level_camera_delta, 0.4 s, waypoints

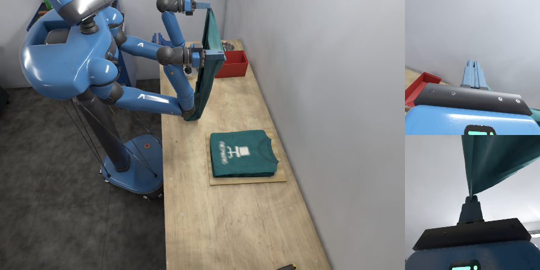R 90 562 808, 99 4 12, -12 0 99, 2. L 42 559 1224, 99 4 13, 14 -34 -93, 2. Base. Camera 1991, 2 81 58, 100 -3 0

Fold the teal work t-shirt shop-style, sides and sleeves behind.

R500500500500500500501 L500500500500500500498 B494500500
